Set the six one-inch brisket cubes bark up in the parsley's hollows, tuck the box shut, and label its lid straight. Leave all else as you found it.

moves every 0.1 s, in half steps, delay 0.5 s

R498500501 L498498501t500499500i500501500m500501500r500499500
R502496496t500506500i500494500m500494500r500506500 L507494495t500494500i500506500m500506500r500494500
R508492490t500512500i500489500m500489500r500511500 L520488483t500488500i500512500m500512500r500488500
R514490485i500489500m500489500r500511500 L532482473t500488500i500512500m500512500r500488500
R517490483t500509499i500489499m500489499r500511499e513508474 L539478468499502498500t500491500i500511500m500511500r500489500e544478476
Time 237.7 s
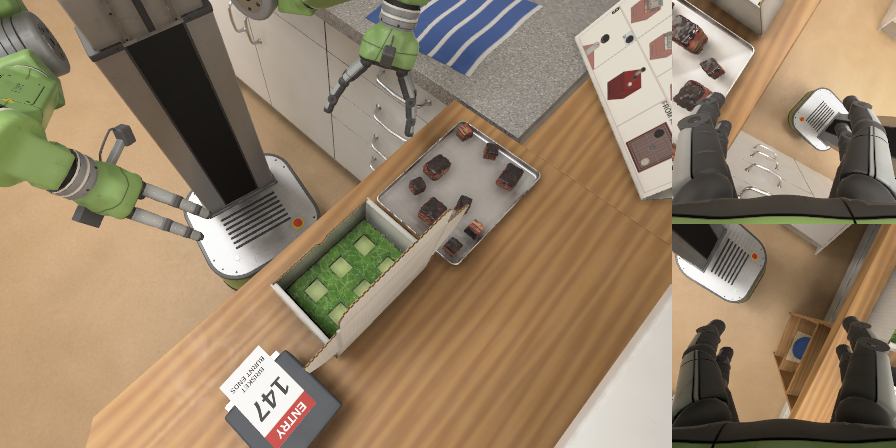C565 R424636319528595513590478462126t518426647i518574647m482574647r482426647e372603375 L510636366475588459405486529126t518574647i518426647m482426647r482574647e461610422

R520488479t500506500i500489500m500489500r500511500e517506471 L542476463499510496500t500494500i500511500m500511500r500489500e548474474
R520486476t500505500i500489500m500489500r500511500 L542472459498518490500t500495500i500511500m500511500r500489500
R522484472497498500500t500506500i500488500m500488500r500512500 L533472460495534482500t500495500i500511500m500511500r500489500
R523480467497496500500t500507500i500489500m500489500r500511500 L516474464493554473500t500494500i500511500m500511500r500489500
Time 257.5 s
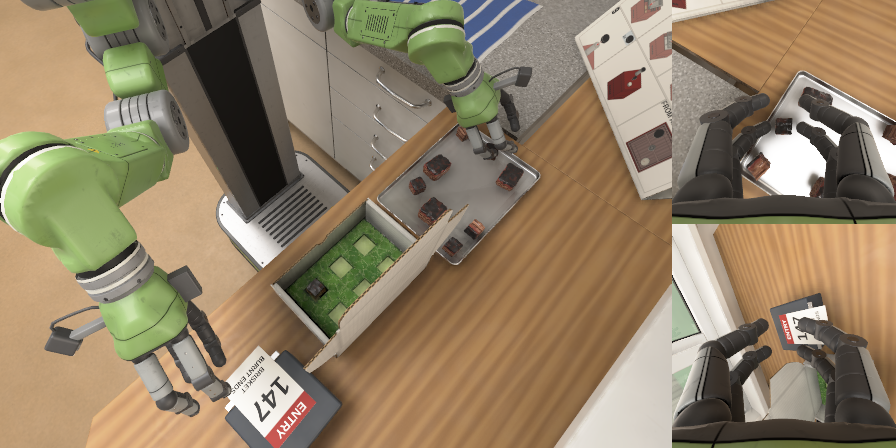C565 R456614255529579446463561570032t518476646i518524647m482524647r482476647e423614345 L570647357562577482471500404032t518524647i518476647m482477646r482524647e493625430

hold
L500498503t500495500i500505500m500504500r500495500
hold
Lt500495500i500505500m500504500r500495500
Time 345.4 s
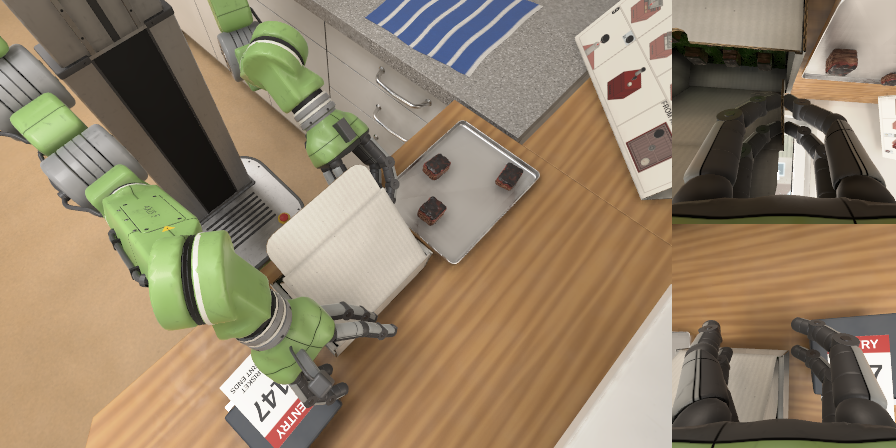C565 R495633259546585477433517428079t518421645i518516647m482516647r482426646e413607322 L510630319557556440571504570000t518505646i518491646m482493647r482506646e448640414

Rt500501500
R500502503
R506520505
R513540508
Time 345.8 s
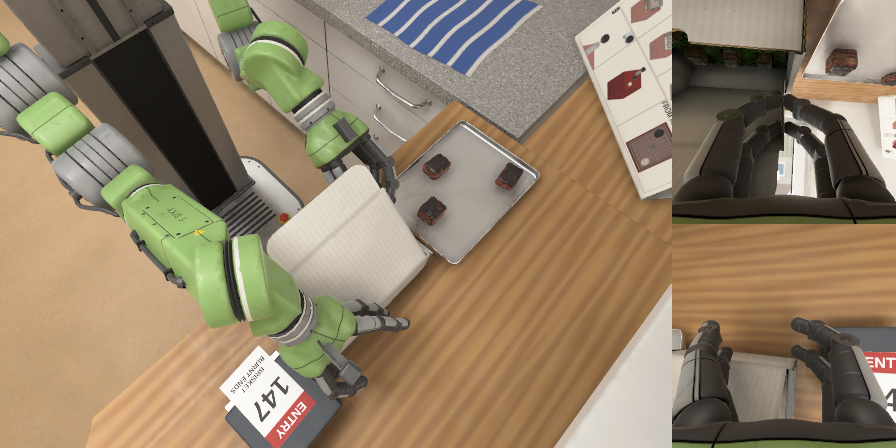C565 R500639261547585477435515425080t518420645i518516647m482516647r482426646e415608323 L510630319557556440571504570000t518505646i518491646m482493647r482506646e448640414

R509540509t500499500
R499526508
R495512506
hold
Rt500501500r500501500
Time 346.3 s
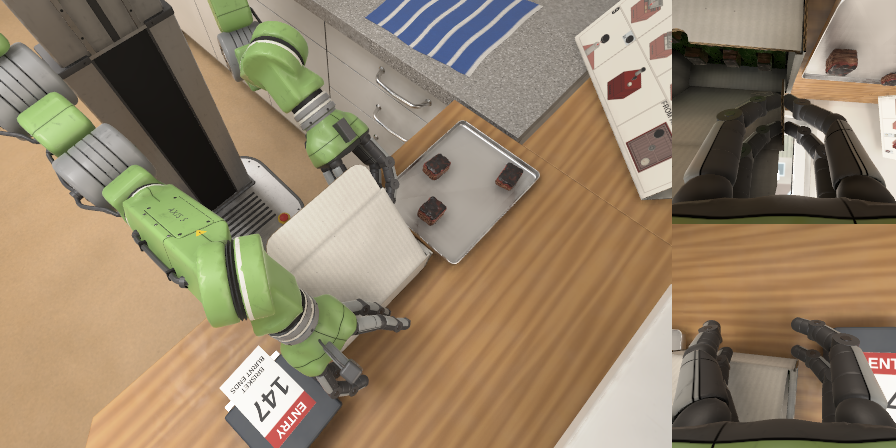C565 R501641261547585477435515425079t518421645i518516647m482516647r482426646e415609324 L510630319557556440571504570000t518505647i518491646m482493647r482506646e448640414

Rr500501501
Rr500502501 Lt500490496i500515493m500518491r500486494
L498500501t500497499i500505498m500506498r500495498
Rt500499500 L497498502t500501500i500499500m500499500r500501500
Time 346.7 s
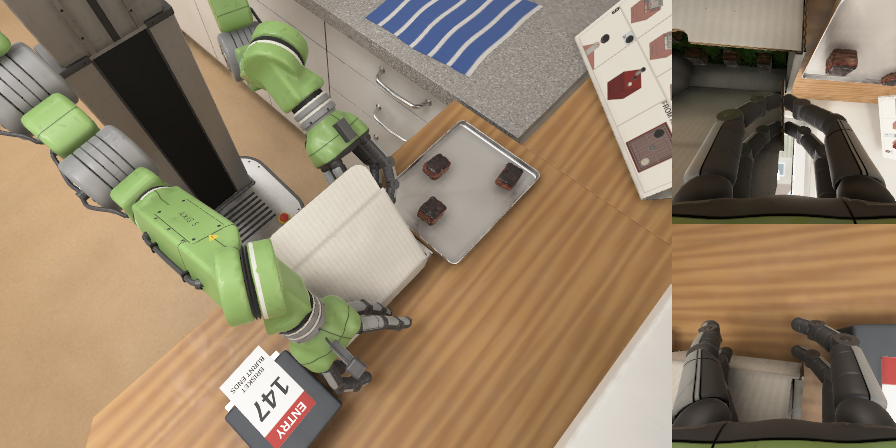C565 R502647262547585477435516425080t518420645i518516647m482516647r482426646e414611325 L510630319557556440571504570000t518505647i518491646m482493647r482506646e448640414

Lt500501500i500499500m500499500r500501500
Rr500502501 L495494506t500502500i500498500m500499500r500502500
Rt500501500 L480484521500502497500t500502499i500498499m500498499r500502499
Rr500502500 L464470535505506494500t500506499i500494500m500495499r500505500
Rr500500499 L453454538518518480500t500512499i500489500m500489499r500511500
Rr500498499 L450444530532530465500t500513500i500488501m500488500r500513500
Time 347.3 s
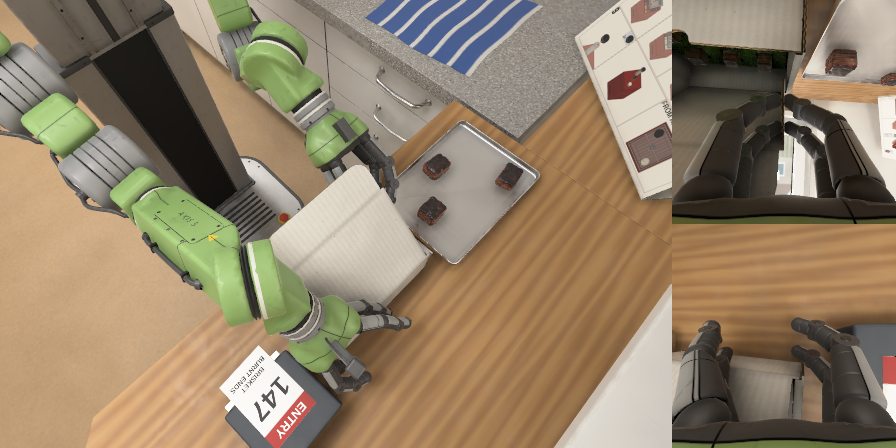C565 R502647262547585477435516426079t518421645i518516647m482516647r482426647e414611325 L510630319557556440571504570000t518506647i518490647m482492648r482507647e448640414

Rt500499500r500498499 L450440520538536456500i500492500m500491500r500510500
L453440513541540454500i500497500m500496500r500505500
L455446502542540456500t500501500
L460452489542540456500
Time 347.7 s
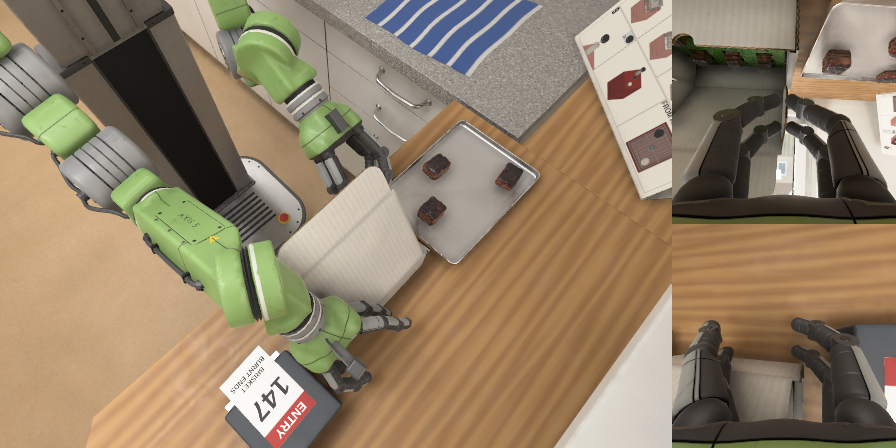C565 R502647262547585477435516425079t518421645i518516647m482516647r482427647e414611325 L507627323557556439572501569005t518509647i518488646m482489647r482510647e446640416

L465464471541540454500
L471470455541540454500
L474476442541540454500
L476476438540540455500
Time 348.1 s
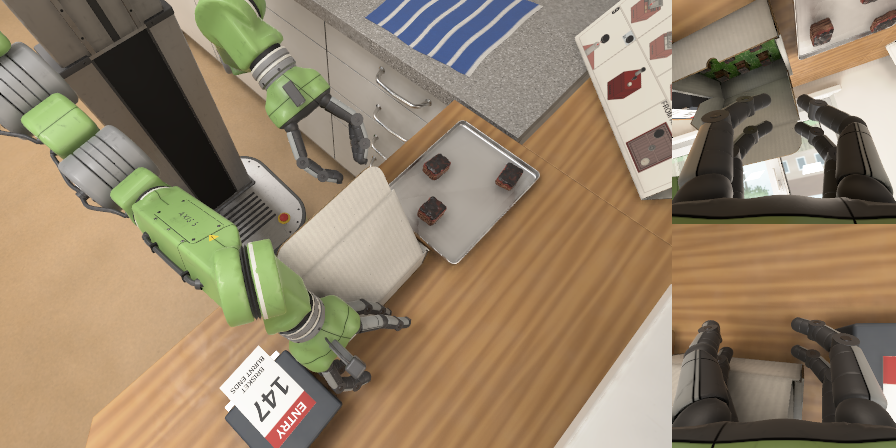C565 R502647262547585477435516425080t518420645i518516647m482516647r482426646e414611325 L497616328558555439582465546029t518522647i518477647m482478647r482522647e445637416

L477480443539538458500
R498498501 L480480450532534463500
L483486465523524474500
L489490481513516484500
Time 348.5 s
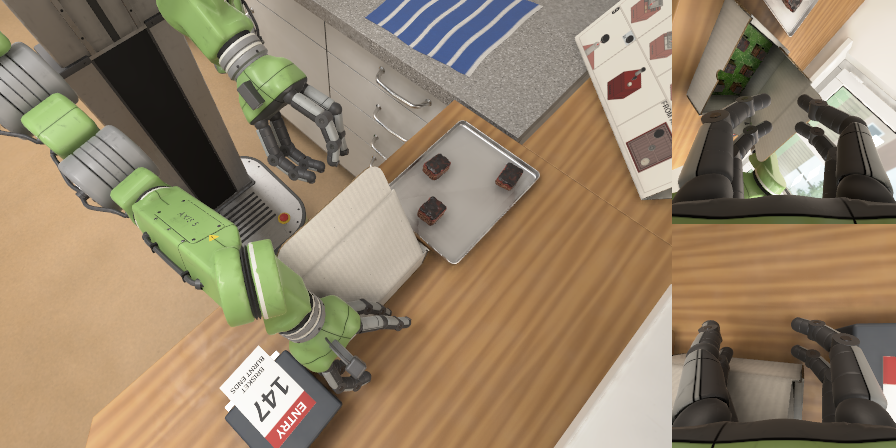C565 R502647262547585477435515425080t518420645i518516647m482516647r482426646e414611325 L489608322558554439572431507029t518522647i518478647m482478647r482522647e444632409

L495496493506508491500
hold
L500498503500500500500
hold
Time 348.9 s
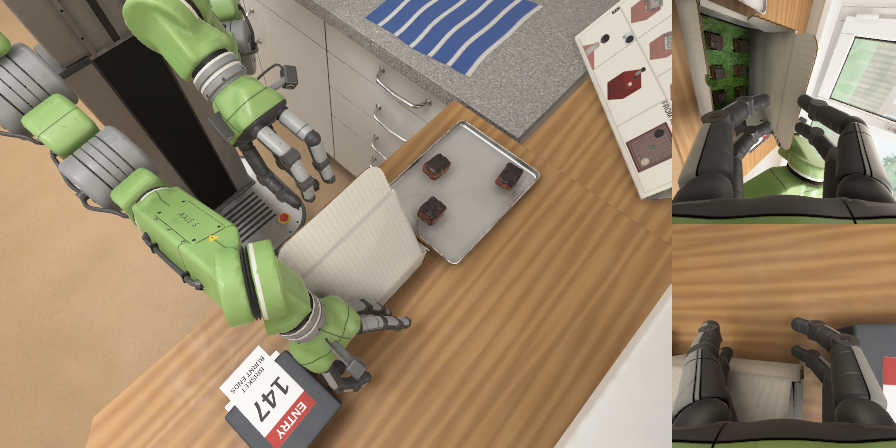C565 R502647262547585477435515425080t518420645i518516647m482516647r482426646e414611325 L485604310558554439545416470029t518522647i518478647m482478647r482522647e443627400

hold
L506496491501498502500t500497500i500503500m500504500r500497500
L514494478502496503500t500497499i500505499m500506498r500495499
L519502475t500487496i500519494m500519493r500481494
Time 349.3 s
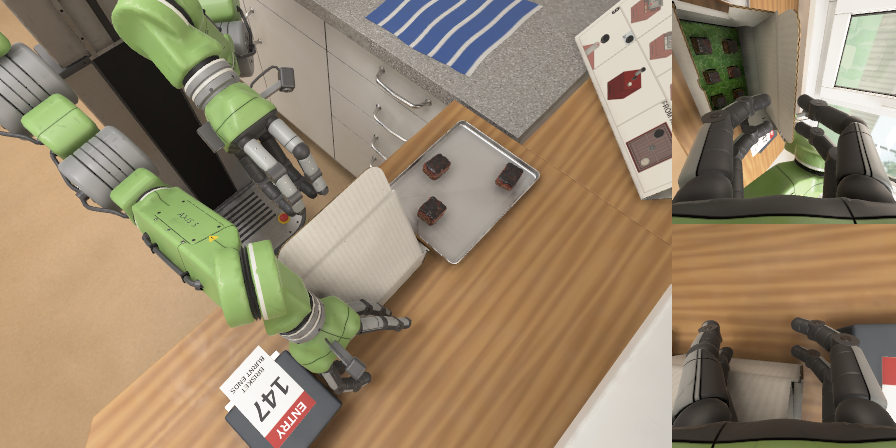C565 R502647262547585477435515425080t518420645i518516647m482516647r482426646e414611325 L484603307558553438536415461029t518522647i518478647m482478647r482522647e443626398

L520514476501498502500t500499500i500501500m500502500r500499500
L516516484t500492497i500512496m500512496r500488496
L511510492t500504502i500493503m500492503r500508503
L505504497
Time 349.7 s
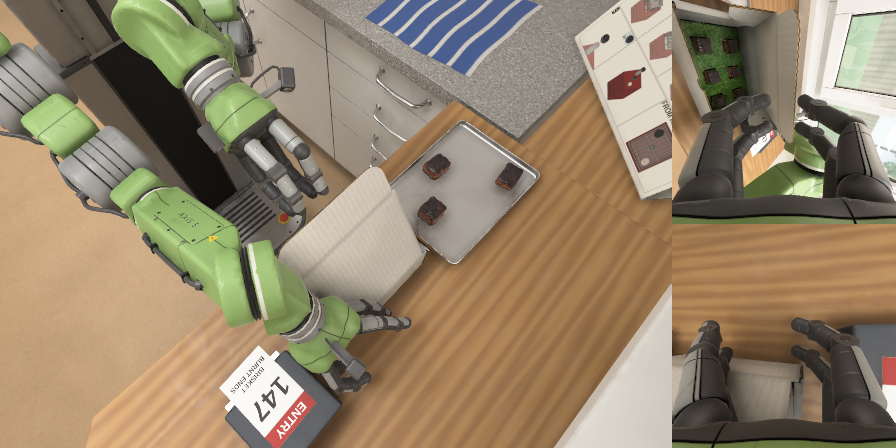C565 R502647262547585477435515425080t518420645i518516647m482516647r482426646e414611325 L484602306558554439537416461028t518522647i518478647m482479647r482522647e443625397

Lm500491503r500508503
Lt500502501r500503501
hold
Lt500498500i500503500m500502500r500497500
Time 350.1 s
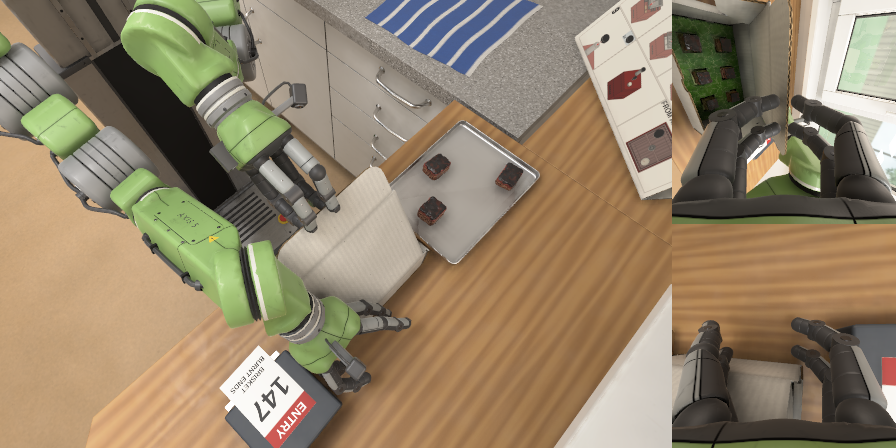C565 R502647262547585477435516425080t518420645i518516647m482516647r482426646e414611325 L488604301558555441539417460012t518515645i518487645m482488644r482513645e445624393

Lt500495500i500505500m500505500r500495500
Lr500495500
Lt500496500i500505500m500505500r500495500
Lt500496500i500505500m500505500r500495500
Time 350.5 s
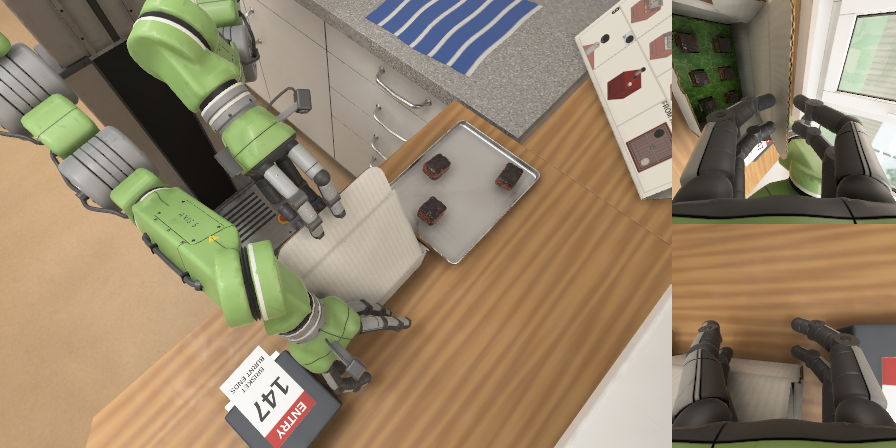C565 R502647262547585477435516425080t518420645i518516647m482516647r482426646e414611325 L489605300558555440538417461019t518518646i518482647m482482646r482518647e445624393

Lt500496500i500505500m500505500r500495500
Lt500496500i500505500m500505500r500495500
Lt500496500i500505500m500505500r500495500
Lt500500499i500502499m500501499r500498499
Lt500494497i500511495m500510495r500490495
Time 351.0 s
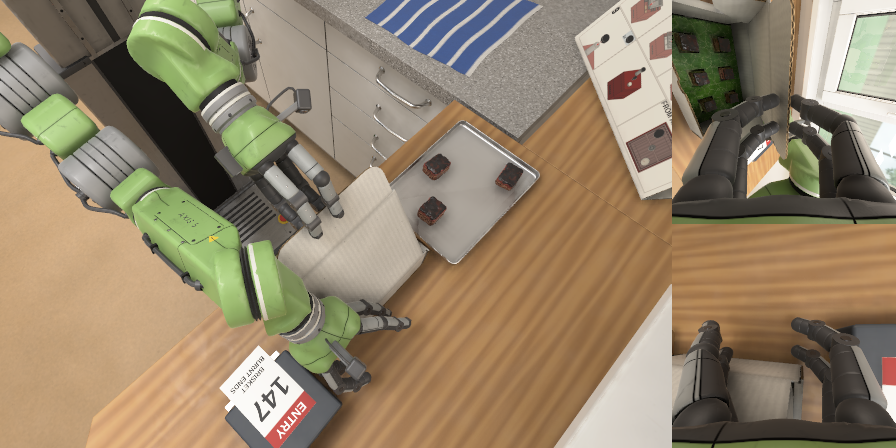C565 R502647262547585477435516425080t518420645i518516647m482516647r482426646e414611325 L489605300558555440538417461009t518512646i518488647m482488646r482513647e445624393

Lt500487493i500519489m500518490r500481489
L500498503t500483491i500524486m500523487r500476486
L498498504498500497500t500484492i500523487m500522488
L496500505490500490500
L496504508484500484500i500522488r500477488
L492506510478500479500m500521489
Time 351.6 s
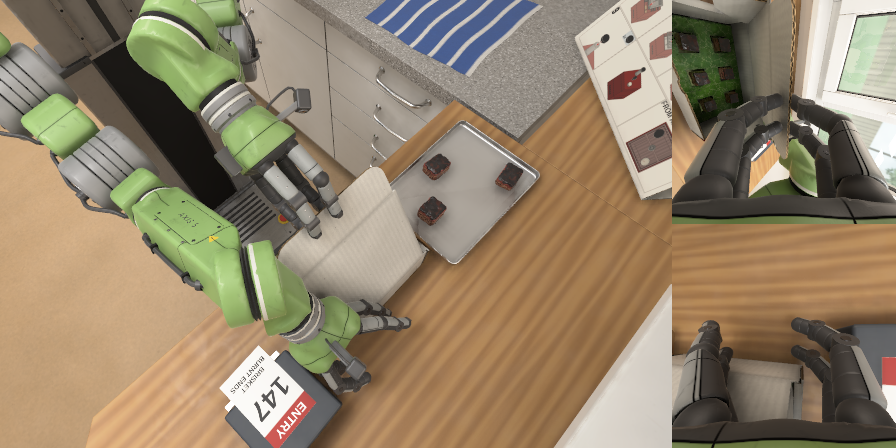C565 R502647262547585477435516425080t518420645i518516647m482516647r482426646e414611325 L489605300558555440539417460002t518509646i518492647m482492646r482509647e445624393

L492508510477500477500
L491512511473500475500
L491514511471500472500
L489518512469498470500
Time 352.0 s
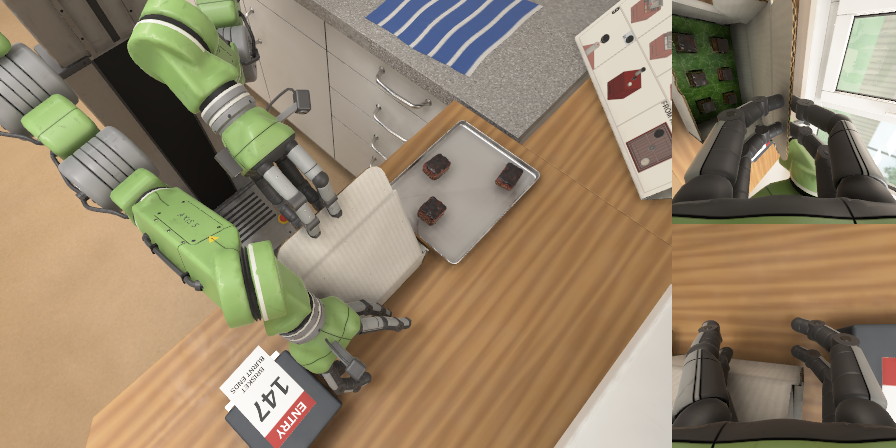C565 R502647262547585477435516425080t518420645i518516647m482516647r482426646e414611325 L489605300560552439536415462000t518508646i518493646m482493645r482507646e444625394

L489520512471498472500
L489526512471500472500
L491528511473500472500
L491532509474500474500
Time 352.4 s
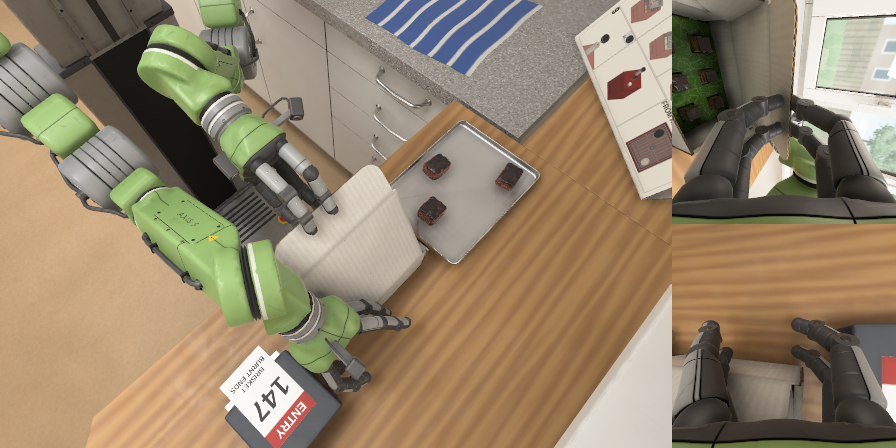C565 R502647262547585477435516425080t518420645i518516647m482516647r482426646e414611325 L488607302566532432523405477000t518508646i518493646m482493645r482508646e442633405

L495534506476500476500
L497536502478500479500
Rr500501501 L503538498482500481500
Rr500503502 L508538494487500485500i500520489m500519490r500476486
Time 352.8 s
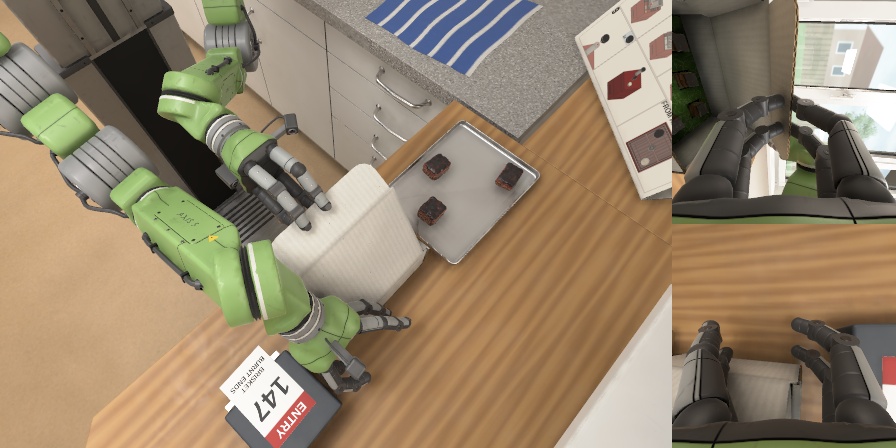C565 R502647262547585477435515425080t518420645i518516647m482516647r482426646e414611325 L486610304570505429504400497000t518508646i518493646m482493645r482508646e440640418

Rr500503502 L511536492490500490500
Rr500501501 L512532489494500495500
Rr500499500 L510528490498500497500
Rr500498499 L508520494499498498500
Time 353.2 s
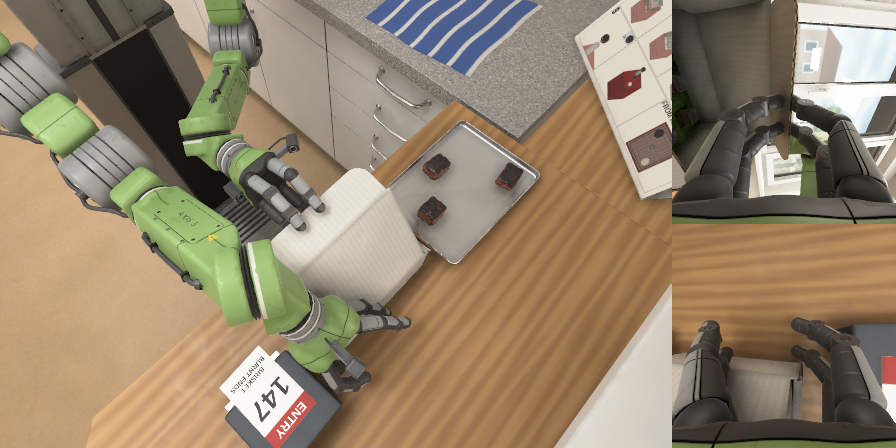C565 R502647262547585477435515425080t518420645i518516647m482516647r482427646e414611325 L484615305569481430487402514000t518508646i518494645m482494645r482508646e440644424

Rr500497498 L504516499i500522488m500521488r500478488
Rr500497498 L494510509502498503500
Rr500497498 L484506519507500507500
Rr500497498 L478500525511500509500
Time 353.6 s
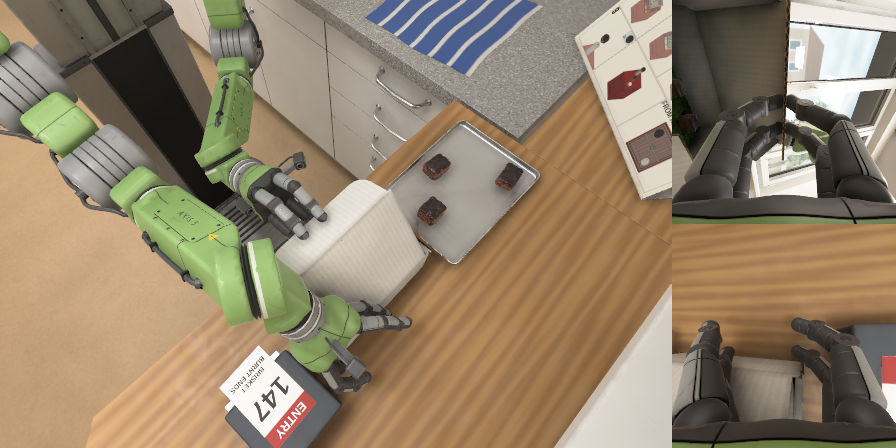C565 R502647262547585477435516426080t518420645i518516647m482516647r482428648e414611325 L485622304566470432479405522000t518507645i518494646m482494646r482507645e440645424

L478494525512500511500
Rr500498499 L487494516509498509500
Rr500501501 Li500523487m500522487r500479489
Rr500503502
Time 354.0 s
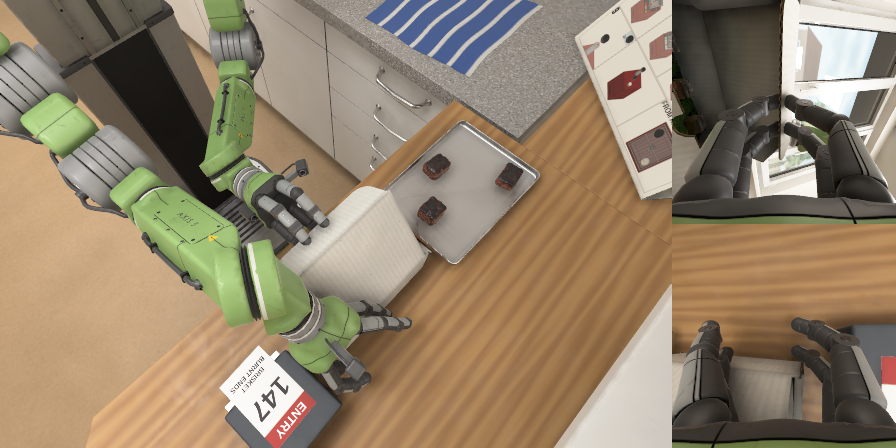C565 R502647262547585477435516426080t518420645i518516647m482516647r482426647e414611325 L485624304567469432479405522000t518506645i518493646m482493646r482506645e440645424

L500500503
Rr500503502
Rt500501500r500503502 L500496503501500502500t500493497i500512494m500512495r500489495
Rr500502501 L500488503503502505500t500500499i500501500m500501500r500499500
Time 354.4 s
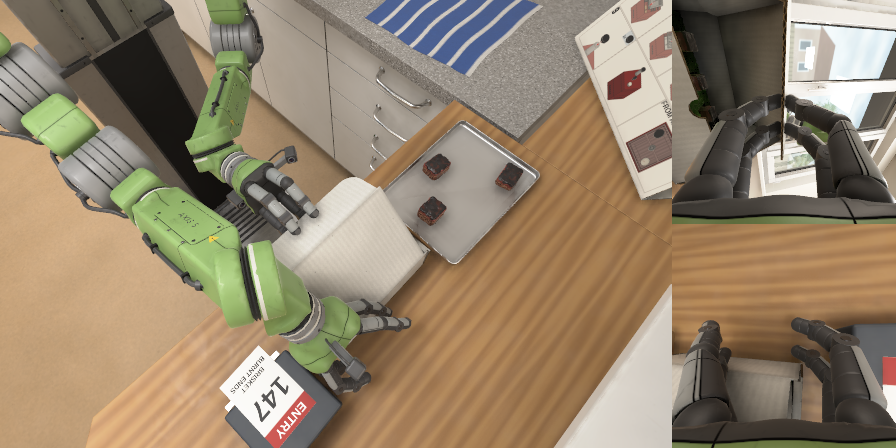C565 R502647262547585477435516425080t518420645i518516647m482516647r482424645e414611325 L481624308568479430485402515000t518506645i518493646m482493646r482506645e440645428

Rr500501500 L498484504506502505500t500501500i500499500m500499500r500501500
Rt500499500r500499499 L498484504506500505500t500501500i500498500m500498500r500501500
Rr500497498 L488484514507500507500t500501499i500498499m500498499r500501499
L470486531509500509500t500502500i500498500m500498500r500502500
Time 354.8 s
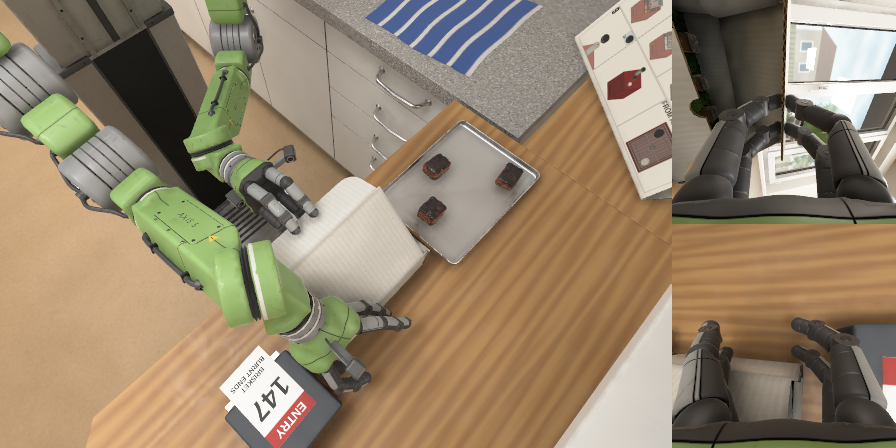C565 R502647262547585477435516425080t518420645i518516647m482516647r482426647e414611325 L481624308569479430485402515000t518506645i518493646m482493646r482506645e440645428

Rt500501500 L461476539511500512500t500510500i500490500m500491500r500510500
Rr500499500 L465458537515500514500t500515501i500485500m500485500r500515500
L478438525517500517500t500515501i500484500m500485500r500516501
Rr500501501 L495422506518498519500m500489500
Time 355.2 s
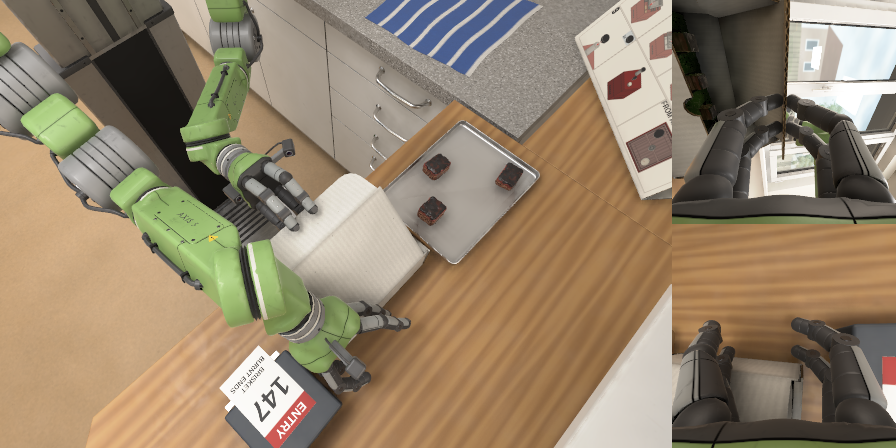C565 R502647262547585477435516425079t518421645i518516647m482516647r482428648e414611325 L481622308569484429489401511001t518509645i518491647m482491646r482509646e440644429

Rt500499500 L513422484517500517500
Rr500501500 L534436464516500516500i500498500
L544452455514500512500t500501500
L547460455511500509500
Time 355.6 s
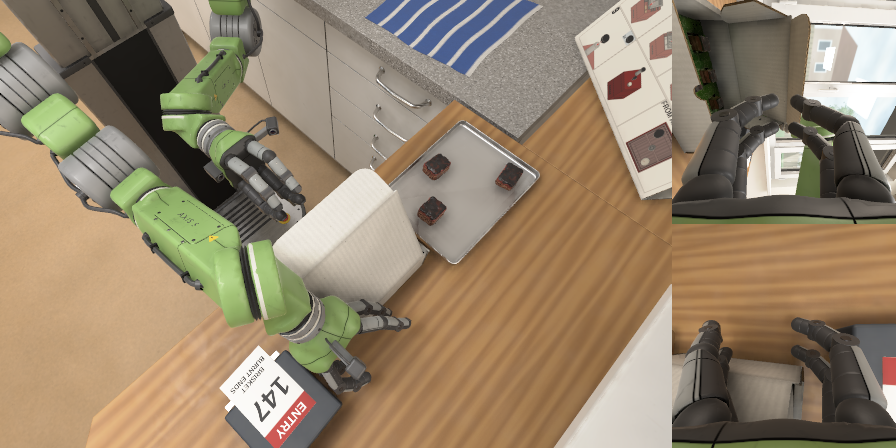C565 R502647262547585477435515425079t518421645i518516647m482516647r482425646e414611325 L475617315570496428497400503018t518517646i518484647m482484646r482516646e440643433

Rt500501500 L538470464509500506500
L526480477505500504500
L512490489502500503500
hold
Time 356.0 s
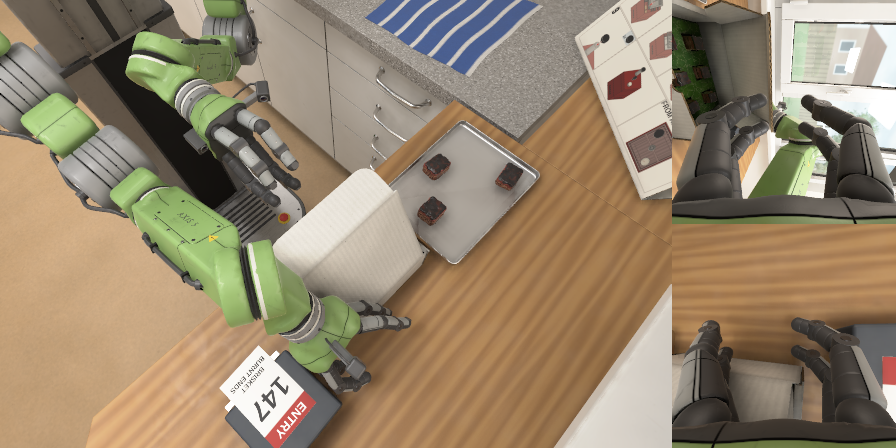C565 R502647262547585477435516425080t518420645i518516647m482516647r482426647e414611325 L478603312569513429510401491037t518526646i518473647m482473646r482526647e439639420

Rt500499500 L500498503
hold
hold
L505496497501502502500
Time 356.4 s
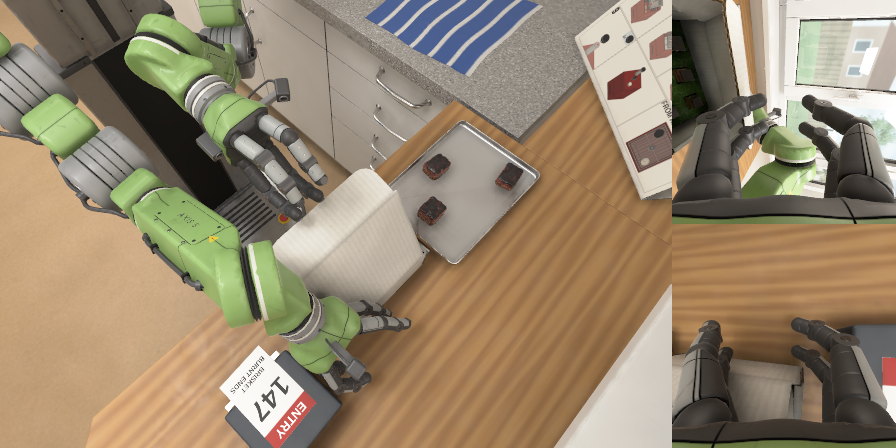C565 R502647262547585477435515425079t518421645i518516647m482516647r482426646e414611325 L486597304568522430515402484038t518527646i518473647m482473646r482527647e441634406

Rt500501500 L508494494
L504506499505502504500
L496524505506502505500
L492542510506500505500
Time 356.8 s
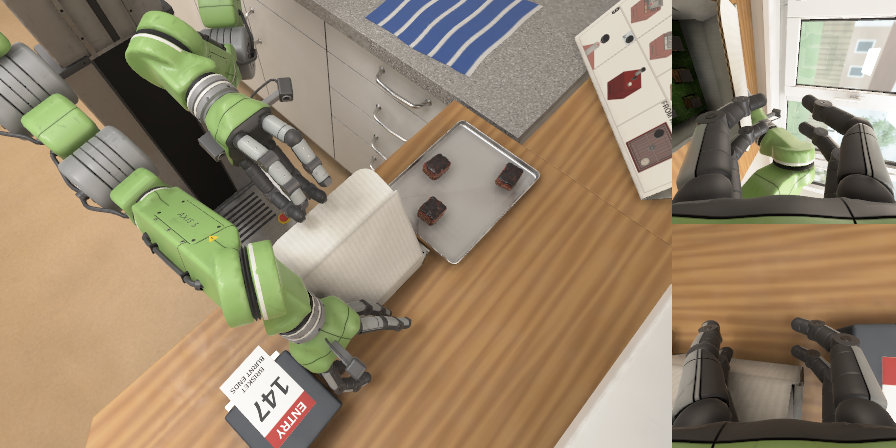C565 R502647262547585477435516425080t518420645i518516647m482516647r482426646e414611325 L486597303568523430516403484038t518527646i518473647m482473646r482527647e441634405

Rt500499500 L494550509506500505500
L498554504507500507500
L503552498509500509500m500499501
Rt500501500 L505548494515500514500
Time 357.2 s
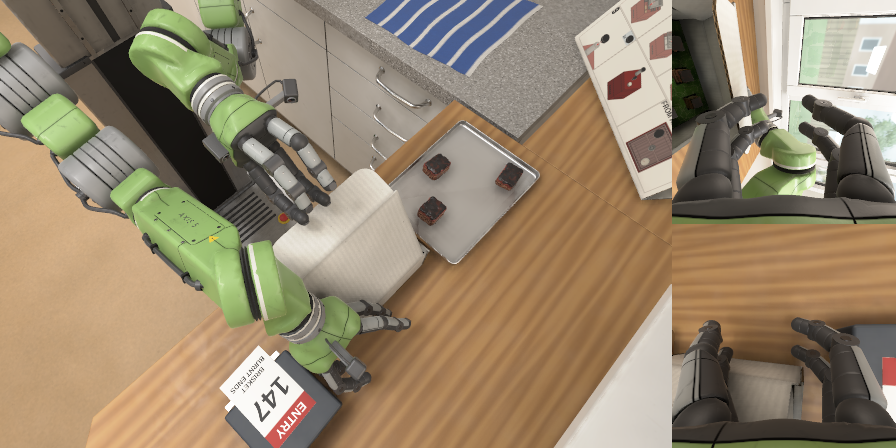C565 R502647262547585477435516425079t518421645i518516647m482516647r482426646e414611325 L487598303566526430518403481038t518527646i518473647m482473646r482527647e442633404

L509542491521500520500m500498501
L510536490524500524500i500497501m500497501
L509534491526500526500i500496501m500496501
Rt500499500 L505520494517500517500i500495501m500495501
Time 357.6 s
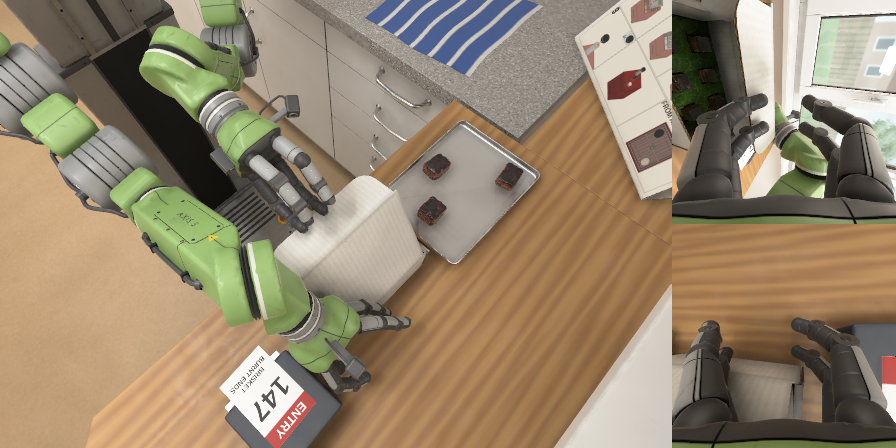C565 R501647262547585477435515425080t518420645i518516647m482516647r482426646e414611325 L486608304565532431522405477037t518527646i518474646m482474646r482527647e441635407

Lm500495501
Rr500500501 L501502502i500495501m500495501
Rr500502501 Lm500495501
Rt500501500 L501504502503500500500
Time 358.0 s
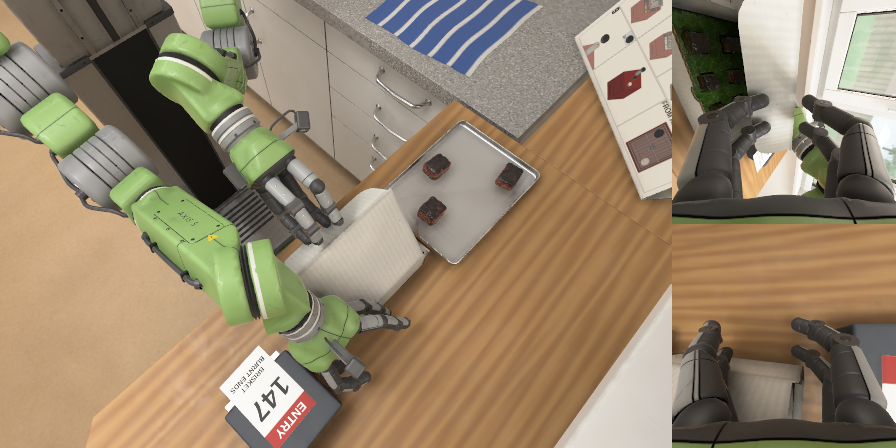C565 R501647262547585477435515425079t518421645i518516647m482516647r482426646e414611325 L488617302559551437535414463035t518527646i518476646m482476646r482527647e443633403

L505518497511500509500i500496501m500496501
L507532493520498518500
Rr500499500 L507538493522498521500i500497501
Rt500499500r500498500 L504538495518500519500i500500501
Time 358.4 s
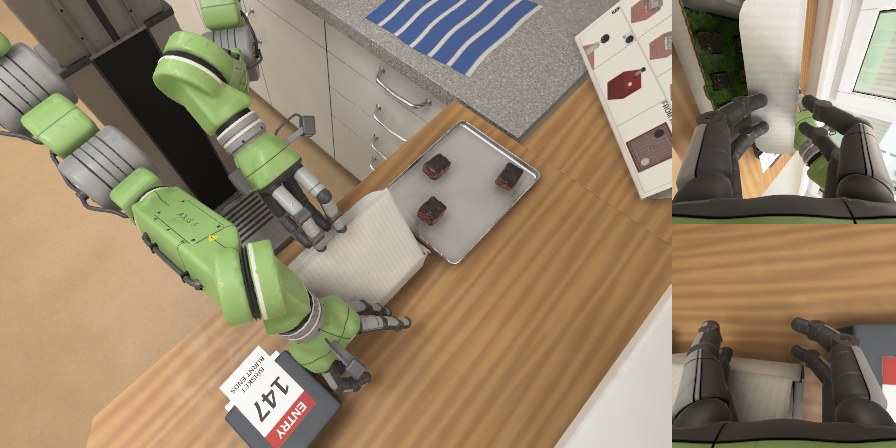C565 R502647262547585477435516425080t518420645i518516647m482516647r482426647e414611325 L488619301556557440540418458038t518527646i518473646m482473646r482527647e444630399

Rr500497499 L502538499515500514500i500502499m500500501r500498499
Rr500497499 L500534503512500511500t500495499i500509498m500508498r500492498
Rr500498498 L498530504509500509500t500494499i500510497m500512497r500490498
Rt500501500r500497498 L500526503507500507500m500511497
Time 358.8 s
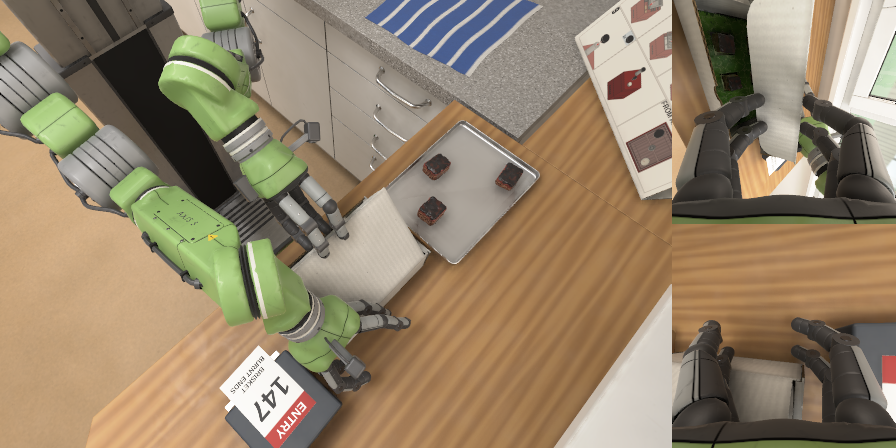C565 R502647262547585477435516425079t518421645i518516647m482516647r482428647e414611325 L489624301551568447547426451041t518527646i518470647m482471647r482527647e446628396

L501522502509500509500m500508498r500493499
Rr500500499 L501518502510500510500i500505499
Rr500503501 L503516500512500511500r500497500
Rt500499500r500505502 L503512500512500511500t500501500i500503500m500504500r500499501
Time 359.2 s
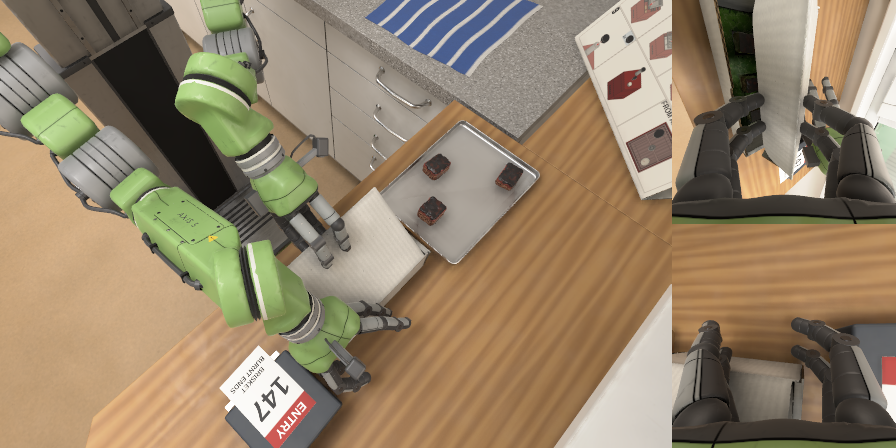C565 R501647262547585477435516425080t518420645i518516647m482516647r482425646e414611325 L489631301543578454554437444040t518527646i518471647m482471647r482526646e448625392

Rr500503502 L503506500510500508500i500501500m500502500r500501501
Rr500503502 Lt500502501i500501500m500501500r500501501
Rr500503502 L502504499t500502501i500501500r500501501
Rt500501500 Li500501500m500501500r500501501
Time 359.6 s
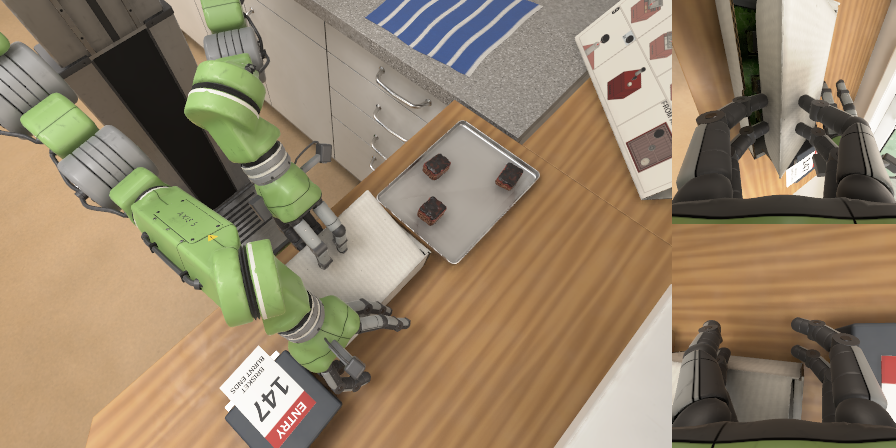C565 R501647262547585477435516425079t518421645i518516647m482516647r482424645e414611325 L488635301538583459557444440032t518523645i518475646m482475646r482522645e449624391

Lt500502500i500501500
Li500499500m500501500r500501500
Rr500504502 L501502502503500505500t500501500i500501500m500501500
Rt500499500r500504501 L497504507510502510500t500499500i500501500m500501500r500499500
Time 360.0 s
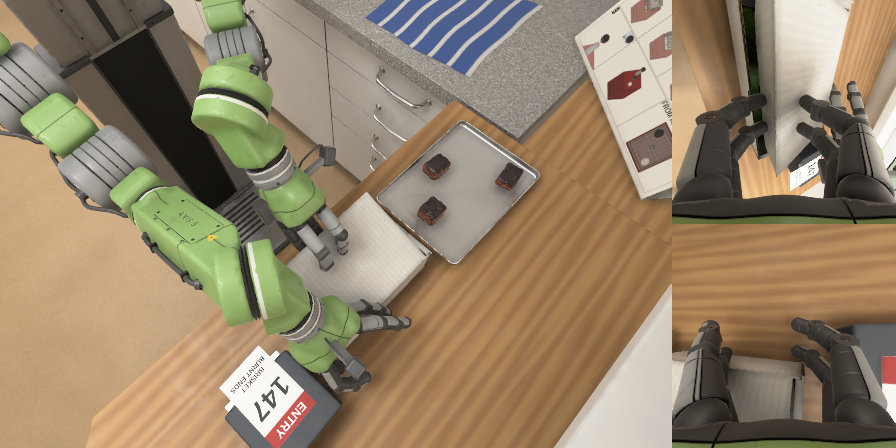C565 R502647262547585477435516426080t518420645i518516647m482516647r482425646e414611325 L488636302534587464560450437036t518524646i518473646m482473647r482524646e451622388

Rr500502501 L495506511514502512500t500499500i500499500m500499500r500501500
Rr500500499 L492510513515502511500t500501500m500499500
Rt500501500 L489514515511500509500t500501500i500499500m500499500r500500499
Rr500499499 L487518516t500503500i500496500m500496500r500501500
L489520515t500510500i500491500m500491500r500507500
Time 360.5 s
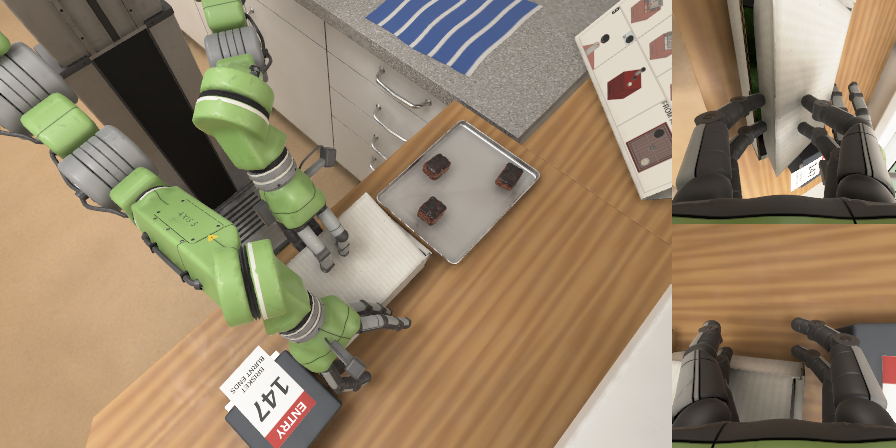C565 R502647262547585477435516426079t518421645i518516647m482516647r482426647e414611325 L488637302533588465560452436039t518527646i518471646m482472647r482526646e451621388

Rt500499500r500500501 L491520511t500517500i500486500m500486500r500514500
Rr500502502 L494520509t500517499i500489500r500514499
Rr500503502 L498520504t500510500r500513499
Rt500501500r500504502 L500518503t500501500
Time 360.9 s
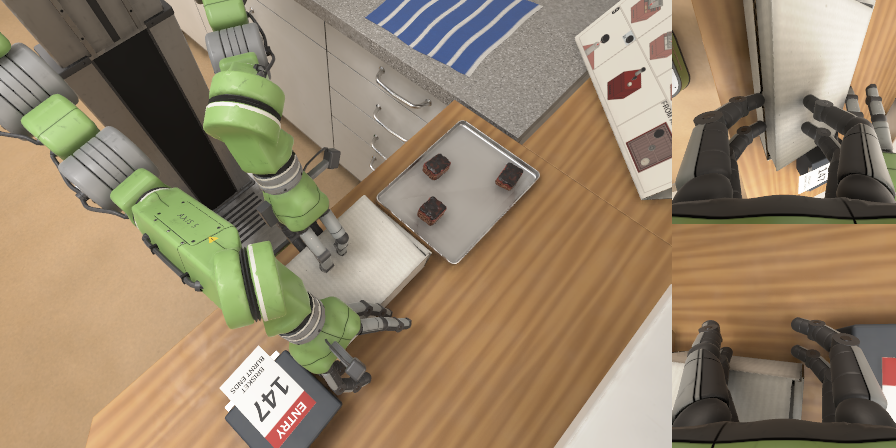C565 R502647262547585477435516426080t518420645i518516647m482516647r482426646e414611325 L486639304525593473563463432043t518529647i518470647m482470647r482531647e452618386

L500514500r500504500
Rr500501500 L498512501t500494500i500506499m500506499r500492500
Rr500498499 L500510503t500489500i500514499m500515499r500482500
Rt500499500r500497498 Lt500483499i500522497m500522497r500474498
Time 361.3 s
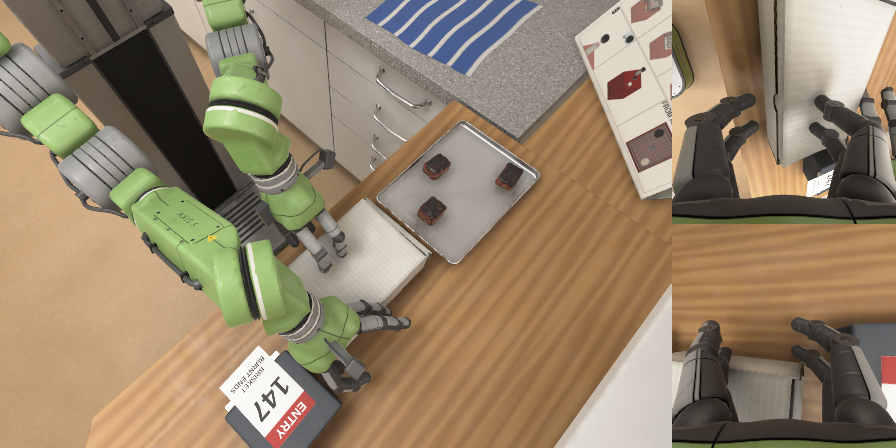C565 R501647262547585477435516425080t518420645i518516647m482516647r482425646e414611325 L484642306525593473563463432070t518544647i518459647m482459647r482543646e451621388

Rr500497498 Lt500486498i500513498m500514498r500479498
Lt500496500i500501500m500501500r500489500
Rt500501500r500500499 Lt500503501i500491502m500492502r500497501
Rr500502501 Lt500507501i500488502m500488502r500502501
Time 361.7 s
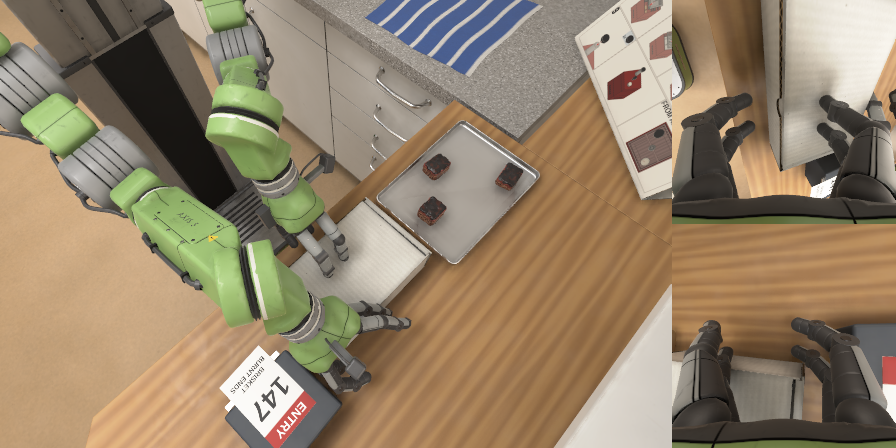C565 R502647262547585477435516426079t518421645i518516647m482516647r482426647e414611325 L484645306525593473563463432073t518547646i518457647m482457647r482549646e451622389

R501488502r500504502 L498500504t500507500i500490501m500490501r500503501
R504476499 L498492504t500505500i500493500m500492500r500503501
R505456497499502498500t500499500r500503502 L496476505502506499500t500501500i500497500m500497500r500501501
R501438494500504497500r500500501 L496462508502512496500t500504500i500494500m500494500r500505500
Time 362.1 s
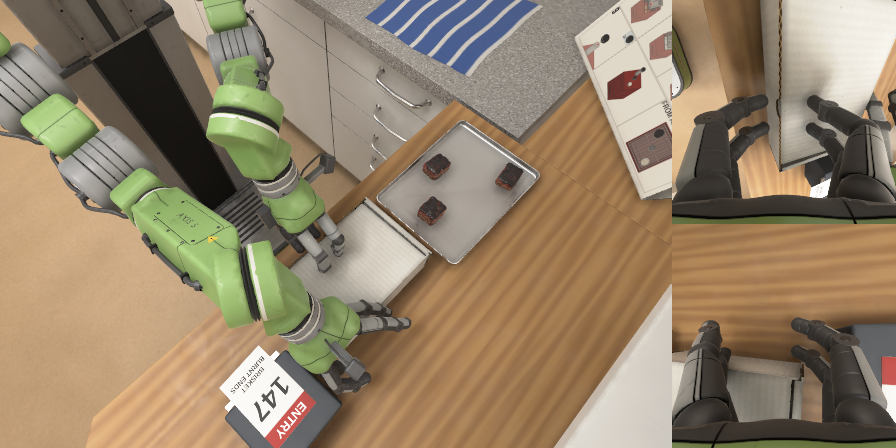C565 R501647262547585477435516426080t518420645i518516647m482516647r482424645e414611325 L485645306525593473563463432042t518533645i518474644m482474645r482536645e451622389

R489428498502506496500r500499500 L510452515501518494500
R475426503502508496500r500498499 L528448522501522494500
R476450504502508496500t500501500 L529460521502518496500
R489478505r500499499
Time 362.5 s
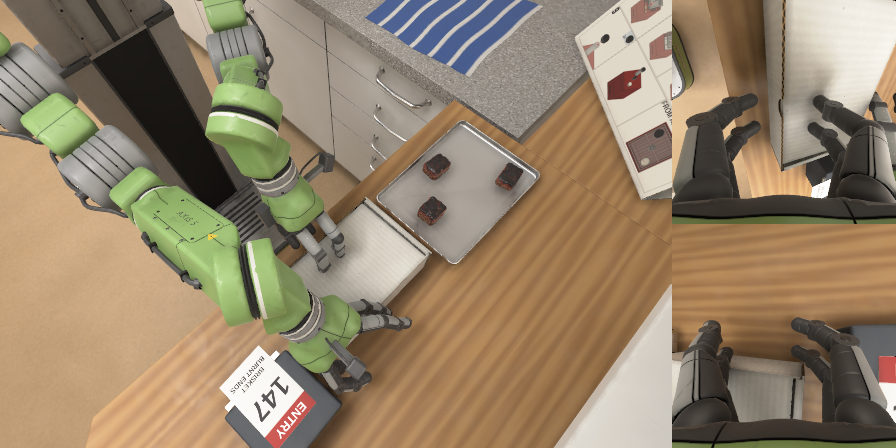C565 R502645262547585477435516425079t518421645i518516647m482516647r482427647e415610324 L484645306525593473563464432062t518540646i518462646m482462647r482539646e451622389

hold
Rt500499500
hold
L498498501499500498500
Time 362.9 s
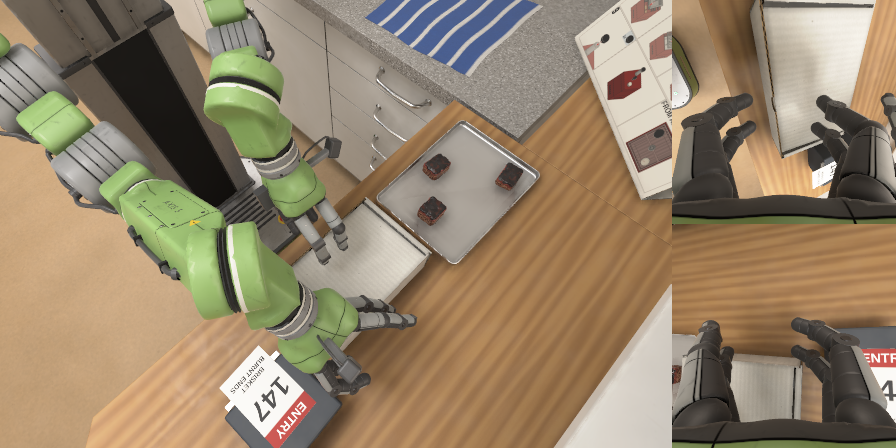C565 R500632261548584476433518428080t518420645i518516647m482516647r482427647e415606323 L487636309524593471554462425071t518544646i518457646m482457647r482543646e452619390

Rt500501500
hold
R500498503
hold
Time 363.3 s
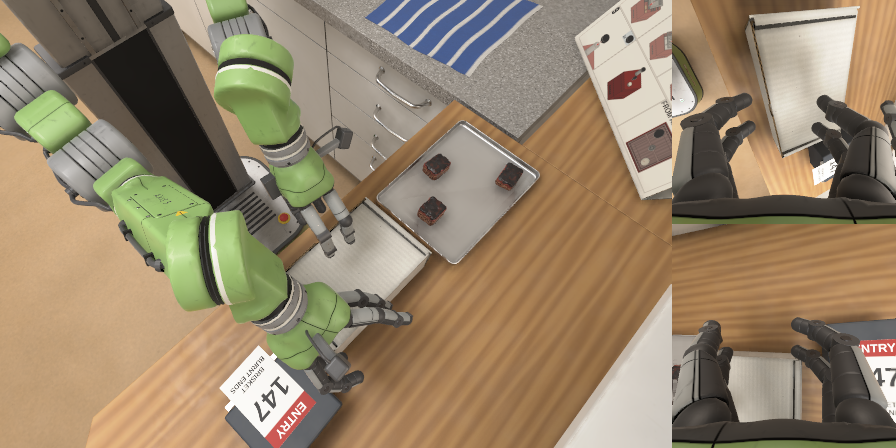C565 R499629261548584476431519430079t518421645i518516647m482516647r482426647e414606323 L489634310524593471551463422071t518544646i518456646m482457647r482543646e453618390

Rt500499500
hold
R495496503502502499500t500509501i500507500m500507500r500504500 L502496506500502500500t500503500i500496500m500496500r500504500
R481494508504512495500t500515501r500510500 L512492511500512497500t500509500i500491500m500490500r500509500
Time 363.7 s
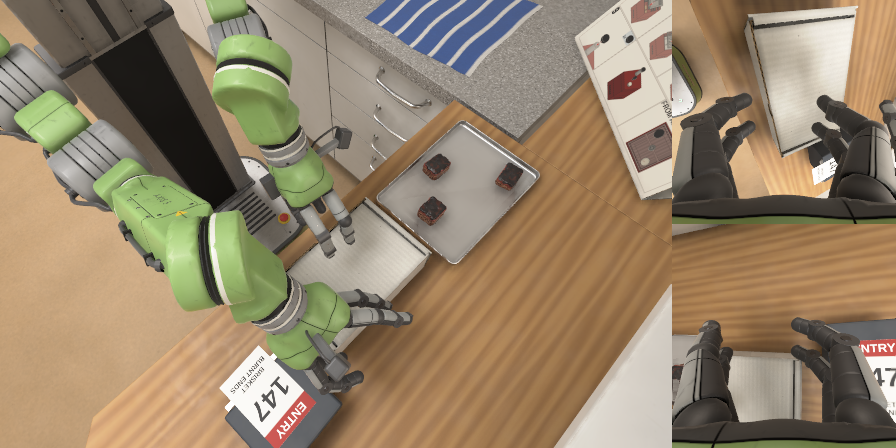C565 R499629262548584476431519430079t518421646i518516647m482516647r482426647e414606323 L488634310524592471550462422072t518544646i518456646m482457647r482543646e453618390

R468492510506522488500t500516501r500512500 L522488514501522494500t500514500i500486500m500485500r500515500
R460492513509528484500t500513500r500511500 L527486518501528492500t500515500i500483500m500483500r500517500
R456488514510532483500t500513500r500511500 L531484520503534491500t500518500i500481500m500482500r500519500
R448488517513540481500t500515500r500511500 L538480522502538489500t500515501i500482500m500483500r500517500
R441488517516544477500t500517500r500511500 L543480523504542488500
